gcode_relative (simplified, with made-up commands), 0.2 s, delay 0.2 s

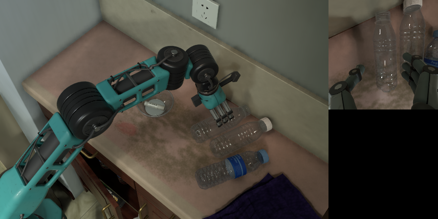R 293 -586 1093, 2 -26 -97, -91 -41 9, 67, tips 0 -41 122, 19 40 123, 0 40 123, -19 40 123. Camera -350 -408 2071, 56 -2 -83, -7 -100 -2

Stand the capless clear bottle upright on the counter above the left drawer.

G91 G1 X0.4 Y0.2 Z-16.7 A2.8 B1.3 C-0.4 S66.2
M100 (thumb) 0.0 1.1 0.0
M100 (index) 0.0 -1.8 0.0
M100 (middle) 0.0 -1.8 0.0
M100 (ring) 0.0 -1.8 0.0
